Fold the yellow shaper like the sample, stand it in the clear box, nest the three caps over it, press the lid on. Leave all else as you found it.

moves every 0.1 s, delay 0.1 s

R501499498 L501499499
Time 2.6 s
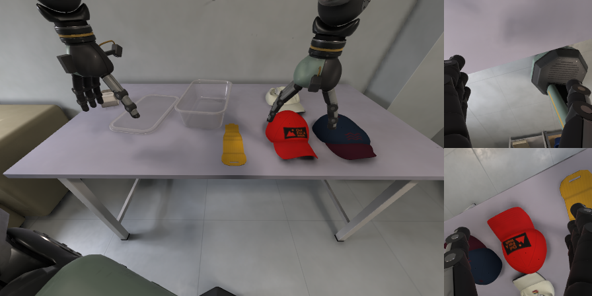C541 R554560348499600500407500538126t500425645i523574647m500574647r477574647e568490271 L429555354500600499593500463126t500576645i523426647m500426647r477426647e407483280 E522541

R500498498 L501498499
R500495499e499497502 L500494498e501495502
R501490499e500491502 L500489498e500490501
R501485498e500487501 L501485498e500486502
R500482498e499483501 L501482499e500483502
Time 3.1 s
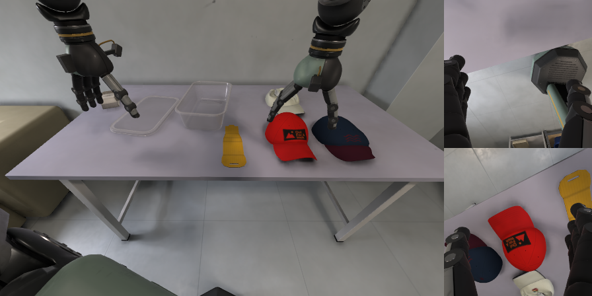C541 R554560348499600500407500538126t500425645i523574647m500574647r477574647e567491271 L429555354500600499593500463126t500576645i523426647m500426647r477426647e407484280 E522541

R500478499e497480501 L500477499e502479502
R501474499e495479501 L500474499e504477501
R501473498e495480501 L501474498e504477501
R501477498e498480502 L501476499e502479502
R500479499e498481502 L500477499e501479502
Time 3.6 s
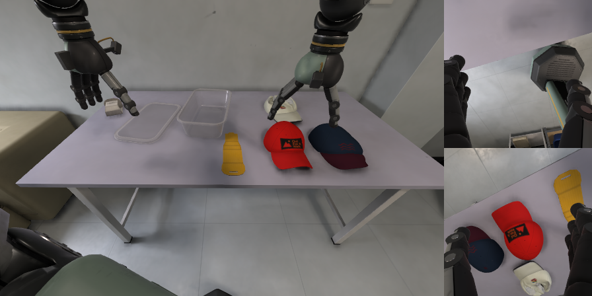C541 R554558348499600500407500538126t500425645i523574647m500574647r477574647e566490270 L429553354500600499593500463126t500576645i523426647m500426647r477426647e408482280 E522541

R500479499e498481502 L500478499e501479502
R500478499e498480501 L501478498e501480502
R501479498e500480501 L501479498e500480502
R501480498e500481502 L500479498e500480502
R501478499e499480502 L500478499e501479502
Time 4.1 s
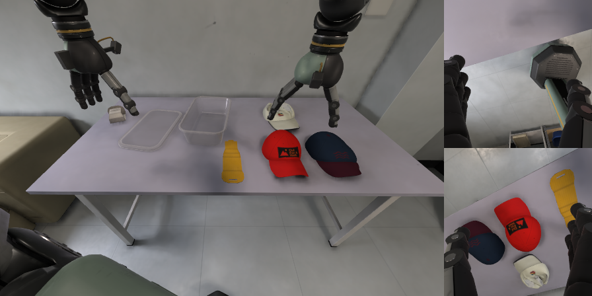C541 R554558348499600500407500538126t500425645i523574647m500574647r477574647e566491270 L429553354500600499593500463126t500576645i523426647m500426647r477426647e408483280 E522541

R501477499e498480502 L501477499e502478502
R500479498e499481502 L501479498e501480502
R500479498e499481501 L501478498e501480502
R501480498e499481502 L500479499e500480502
R501479498e499481502 L500479499e500480502
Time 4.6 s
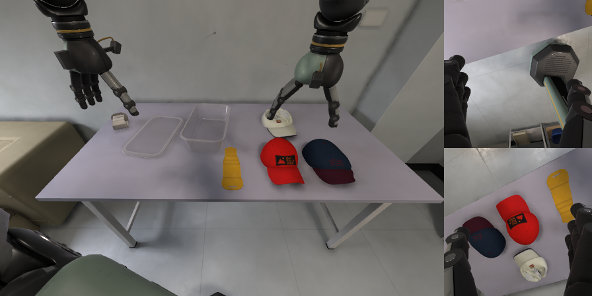C541 R554558348499600500407500538126t500425645i523574647m500574647r477574647e566491270 L429553354500600499593500463126t500576645i523426647m500426647r477426647e408483280 E522541

R500479498e499481502 L501479498e501480502
R500479499e499480501 L501479498e501480502
R501478499e498480501 L501478498e501479502
R501478498e499481502 L501478499e501479502
R501479498e499481502 L500478499e501479502
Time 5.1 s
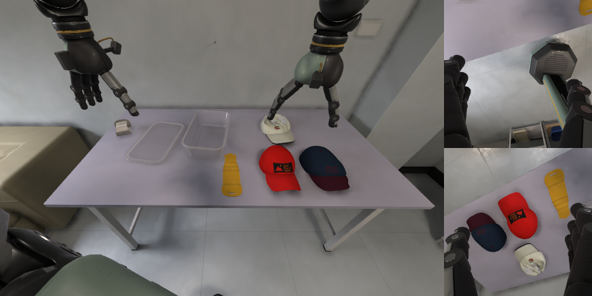C541 R554558348499600500407500538126t500425645i523574647m500574647r477574647e566491270 L429553354500600499593500463126t500576645i523426647m500426647r477426647e408483280 E522541

R501479498e499481502 L500478499e501480503
R501478498e498480501 L501478498e501480502
R500480498e499481502 L501480498e500481502
R500484498e502482503 L501483498e498481503
R501489498e504486503 L501488498e497486504
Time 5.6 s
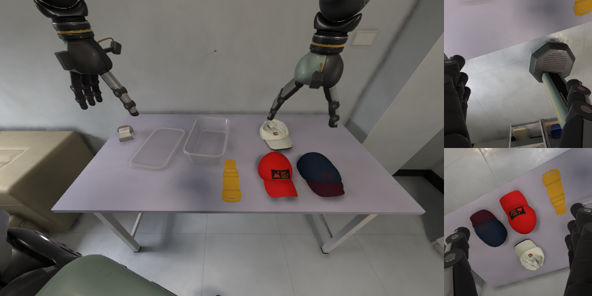C541 R553558348499600500407500538126t500425645i523574647m500574647r477574647e566491270 L429554354500600499593500463126t500576645i523426647m500426647r477426647e408483280 E522541

R501493499e501493502 L500493499e499492503
hold
L501498498
hold
hold
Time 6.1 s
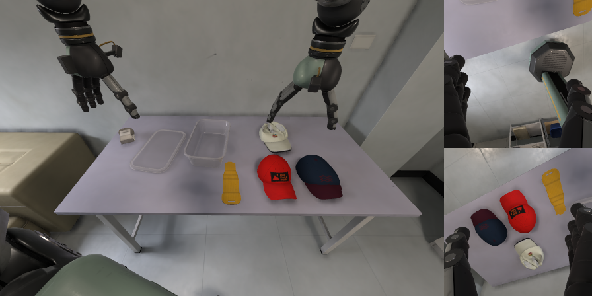C541 R553560348499600499407500538126t500425645i523574647m500574647r477574647e567490270 L429555354500600499593500463126t500576645i523426647m500426647r477426647e407483280 E522541

hold
Ri500501499r500501499
Ri500508497r500508497
Ri500517492r500517492
Ri500524486r500524486
Ri500519487r500519487
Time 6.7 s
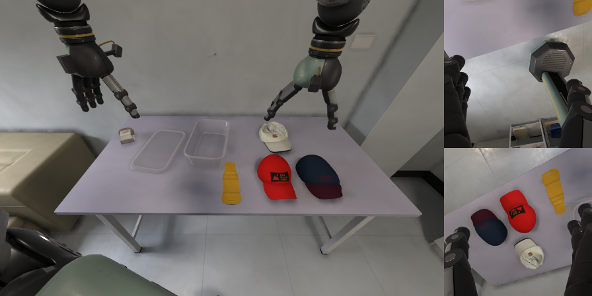C541 R553560348499600499407500538126t500425645i523589640m500574647r477589640e567490270 L429555354500600499593500463126t500576645i523426647m500426647r477426647e407483280 E522541

Ri500514489r500514489
Ri500507494r500507494
hold
hold
hold
L499499498
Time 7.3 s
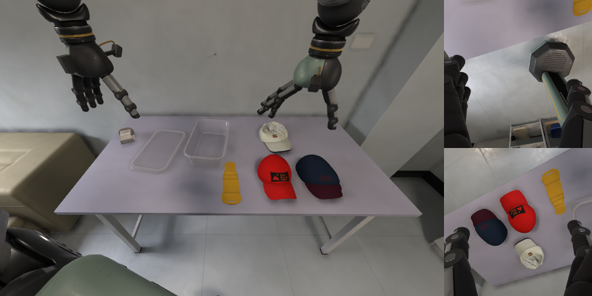C541 R553560348499600499407500538126t500424645i523602629m500574647r477602629e567490270 L429555354500600499593500463126t500576645i523426647m500426647r477426647e407483280 E522541

L496500498501498499500
L493501497501496498500
L490503495501495497500
L487505495501494496500
L485506494501493495500
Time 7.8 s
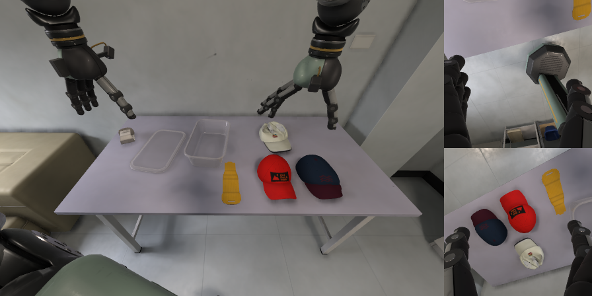C541 R553560348499600499407500538126t500424645i523602629m500574647r477602629e567490270 L425557353504600501595497468126t500576645i523426647m500426647r477426647e403485278 E522541

L484509493501492494500
L484512493500491493500
L484516493500490492500
L487519493500491492500
L490523493499491491500
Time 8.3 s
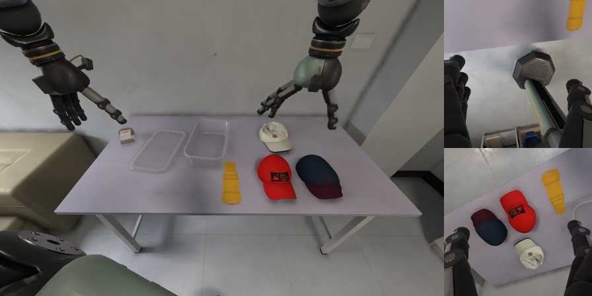C541 R554560348499600499407500538126t500424645i523602629m500574647r477602629e567490271 L417564351517599503597484484126t500576645i523426647m500426647r477426647e389494274 E522541

L494526493499491490500
L500528494498491489500e472539500
L507531495497492489500e474543505
L513534497495493489500e477546510
L521536498494493489500e481548514
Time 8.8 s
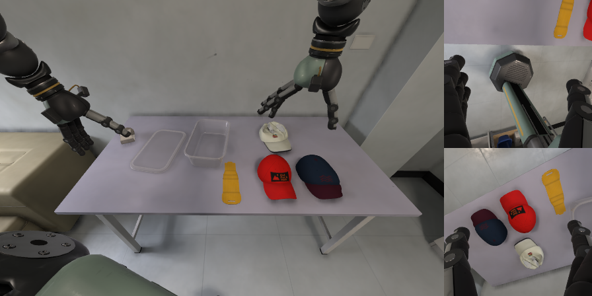C541 R554560348499600500407500538126t500424645i523602629m500574647r477602629e568490271 L418582348538592502592462503126t500576645i523426647m500426647r477426647e371520273 E522541

L528537499492493489500e486548518
L535537499490493489500e491547523
L543537499488493489500e496547528
L550533499486492491500e502545533
L555530498485492493500e508541536
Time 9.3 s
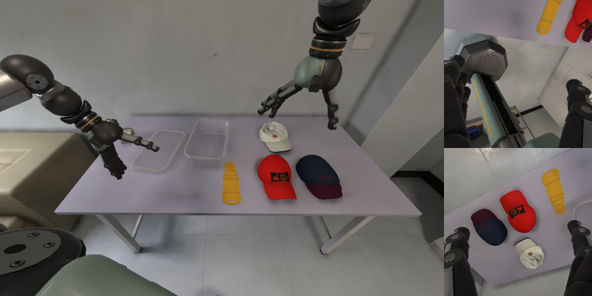C541 R554560348499600500407500538126t500424645i523602629m500574647r477602629e568490271 L436601348555583492582448523126t500576645i523426647m500426647r477426647e367541282 E522541

L557524496485494496500
L559519493485495498500
Re497501502 L559516491485496500500e522521541
L557513489486497503500e526513542
L558510487487498506500e532506544
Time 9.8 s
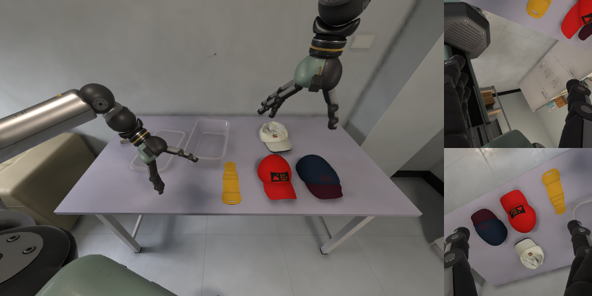C541 R554560348499600499407500538126t500424645i523602629m500574647r477602629e568490270 L467612345560576475576454546126t500576645i523426647m500426647r477426647e374558302 E522541

L551508485490499508500e532501541
L544507484492498509500e531496534
L538506484494498511500e533490531
L532506484495498512500e534486528
L525505487497497513500e533483524
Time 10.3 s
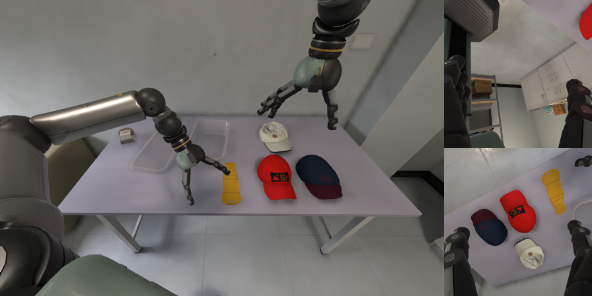C541 R553560348499600499407500538126t500424645i523602629m500574647r477602629e568490270 L492618337547580463581477554126t500576645i523426647m500426647r477426647e392557323 E522541

L520505489499497513500e531481521
L516505491501496513500e531479517
L512504493501496512500e527480514
L508503495502496511500e525478510
L505503497503496510500e522481508
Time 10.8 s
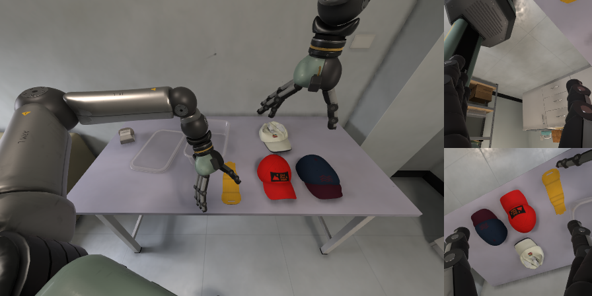C541 R553559348499600499407500538126t500424645i523602629m500574647r477602629e567490270 L501621332529589464580498560126t500576645i523426647m500426647r477426647e408546334 E522541

L502503498503496509500e519484506
L501502498503497508500e517483504
L500501499503497507500
L500500500502497505500e511490502
L500500500502498503500
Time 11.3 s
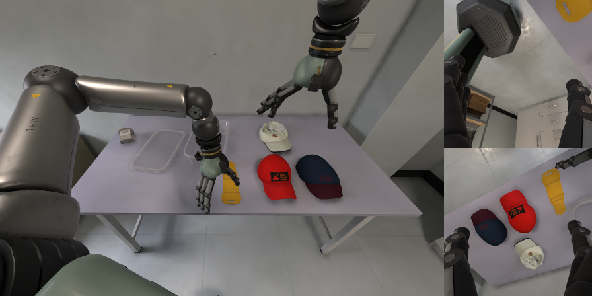C541 R553559348499600499407500538126t500424645i523602629m500574647r477602629e567490270 L501623332517594471575507565126t500576645i523426647m500426647r477426647e417537337 E522541

hold
L500500498
hold
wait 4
L501499498
L501498497
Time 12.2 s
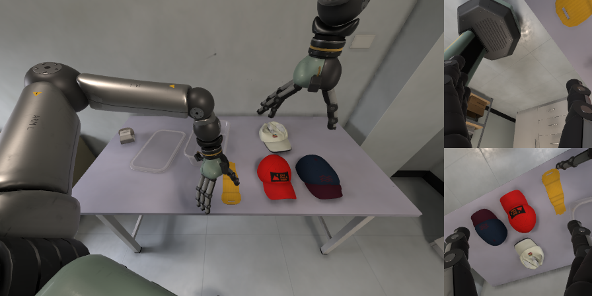C541 R553560348499600499407500538126t500424645i523602629m500574647r477602629e567490270 L501623332516595472574507566126t500576645i523426647m500426647r477426647e419536337 E522541

hold
hold
R501502498500497500500 L505500500
R505512498500481500500t500504500m500496500 L526504503
R510523499500465500500t500507500m500493500 L549508506500500501500e553499514
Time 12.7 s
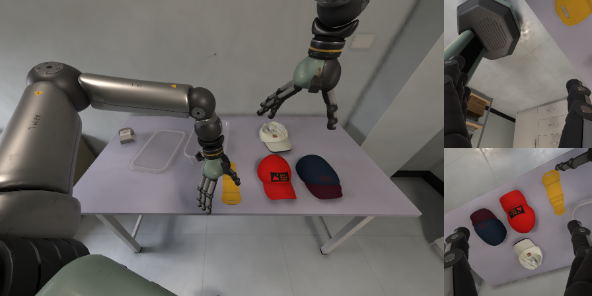C541 R554561348500600499405500532126t500425645i523602629m500574647r477602629e568490270 L503623333516595472574507566126t500576645i523426647m500426647r477426647e420536337 E522541

R513529500500458500500t500510500m500490500 L561510507
R513530500500456500500t500511500m500490500 L560510507
R510529499500456500500t500509500m500490500 L543507505
R508528499501456500500t500508499m500490499e518511508 L525503502
R508527499501456500500t500506499m500489499e522517512 L510500500
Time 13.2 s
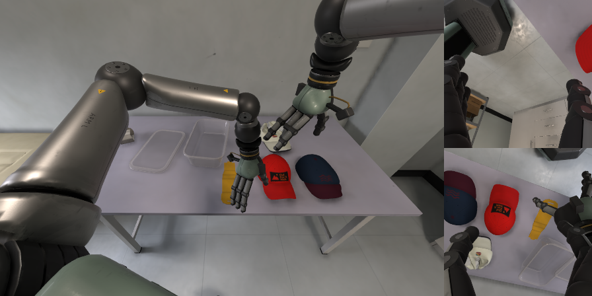C541 R559578348500600500416500446100t500439646i523602629m500557647r477602629e576493271 L531628336514595472574508566126t500576645i523426647m500426647r477426647e449537343 E522541

R509528499500456500500t500506500m500489500e519518512 L503500499
R510531500500456500500t500507500m500489499e516518512
R510533500500455500500t500508500m500489494e516519512
R510534500500456500500t500508500m500489489e517523513
R510535500500456500500t500509499m500489486e516525513 L499499499
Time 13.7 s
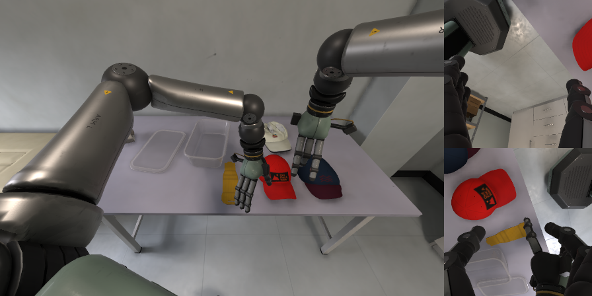C541 R564594349500600500477500403075t500447645i523602629m500541643r477602629e585500275 L532629336515595472574508566126t500576645i523426647m500426647r477426647e450537343 E522541

R510536499500457500500t500509496m500490490e514525512
R509537499500457500500t500509493m500496494e512525511
R510538500501456499500t500509490m500497498e512527512
R510538500501456499500t500509487e512527511
R510538500500455500500t500510490e511529511
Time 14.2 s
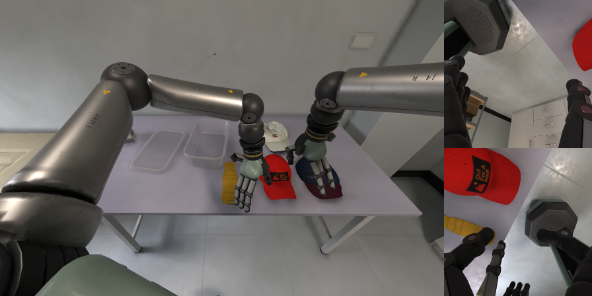C541 R570615349500600500556500417051t500461638i523602629m500530631r477602629e593513281 L532628336515595472574508566126t500576645i523426647m500426647r477426647e450537343 E522541

R509536500500458500500t500509498i500498502m500491497r500498502e509528510
R507527499500469500500t500496504i500501500m500499500r500501500e507523507
R504515499500481500500t500497500m500501501e502514505
R502506499500491500500t500500497
Rt500503498i500499501m500495498r500499501
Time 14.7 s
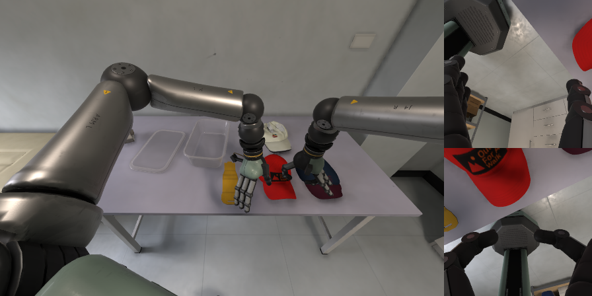C541 R574630350500600500593500462043t500466631i523602630m500528631r477602630e598525285 L532628336515595472574508566126t500576645i523426647m500426647r477426647e450537342 E522541

Rt500510497i500497503m500484493r500497503
R499499499501500500500t500501499i500501499m500502500r500501499
Rt500501499m500506502
Rt500498500m500510504
hold
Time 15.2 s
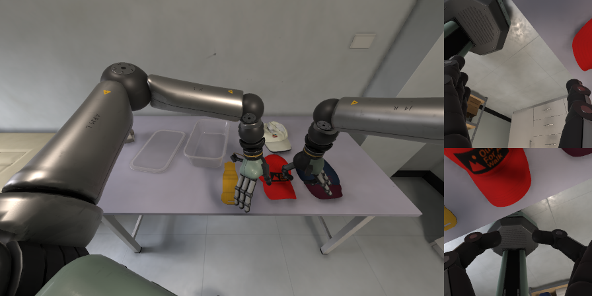C541 R574630350500600500593501463037t500471629i523602630m500526630r477602630e598525285 L532628336515595472574508566126t500576645i523426647m500426647r477426647e450537343 E522541

hold
R500499498m500501500
R500498497t500499500 L499499499
hold
hold
hold
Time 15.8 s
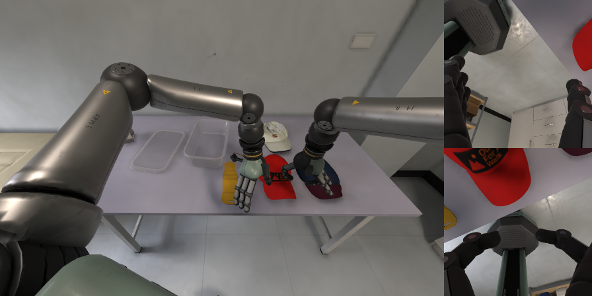C541 R574630349500600500593501463041t500470629i523603629m500529631r477603629e599525284 L531628336515595472574508566126t500576645i523426647m500426647r477426647e450537343 E522541

B502500504
B508500516
L500500500 B517499532
B525499547
B531499559
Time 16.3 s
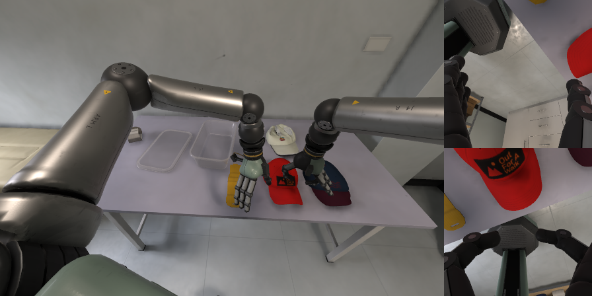C541 R574630350499600501593501462042t500469629i523603629m500529631r477603629e599525283 L532628337515595473574508566126t500576645i523426647m500426647r477426647e452537344 E522541

B534500565
L498499499 B535500567
B533500564
B528500554
B522500543
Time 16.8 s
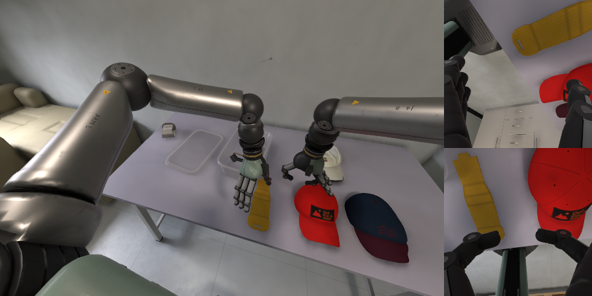C541 R573630349500600500593500463042t500469629i523603629m500529631r477603629e599525280 L531629336515595472574508566126t500576645i523426647m500426647r477426647e452537341 E522541

B514500529
B505500511
hold
hold
R501500499500500500500
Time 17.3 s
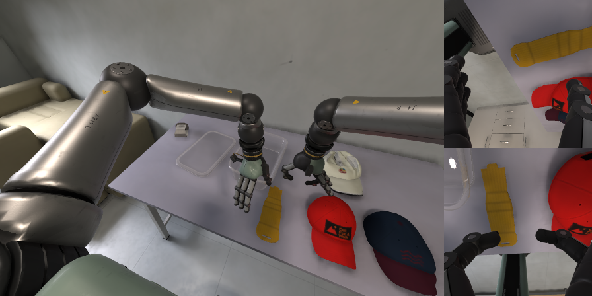C541 R574630349500600500593500463042t500469629i523603629m500529631r477603629e599525284 L531628336515595472574508566126t500576645i523426647m500426647r477426647e449537342 E522541

R500501501
hold
hold
hold
hold
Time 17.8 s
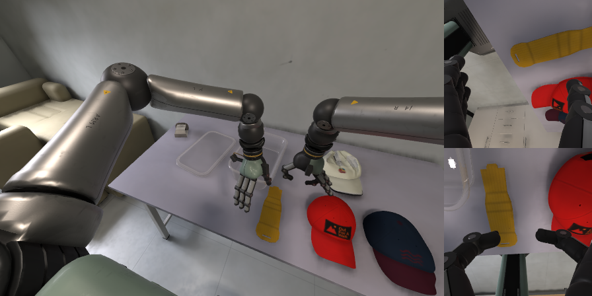C541 R574630349500600500593500463042t500469629i523603629m500529631r477603629e598525284 L531629336515595472574508566126t500576645i523426647m500426647r477426647e450537342 E522541

hold
E498502
E481516
E454539
E429561
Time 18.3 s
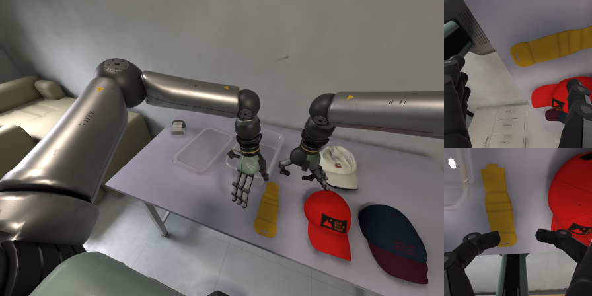C543 R569630353500600500594500466042t500469629i523603629m500529631r477603629e596525289 L527628338516595473572508569126t500576645i523426647m500426647r477426647e445537341 E519543

E421568
E436555
hold
hold
hold
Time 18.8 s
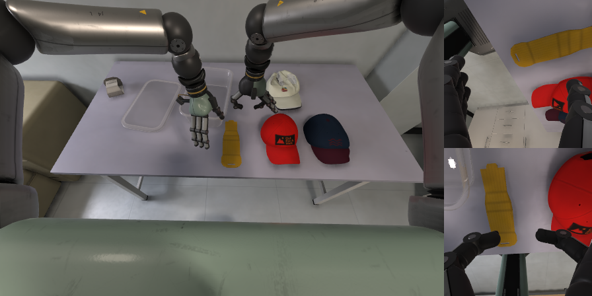C559 R526625371500600500600500499042t500469629i523603629m500529631r477603629e573520319 L492623344524595479545508589126t500576645i523426647m500426647r477426647e414532320 E501559

hold
hold
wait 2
L505520503
L510541507
L512548509
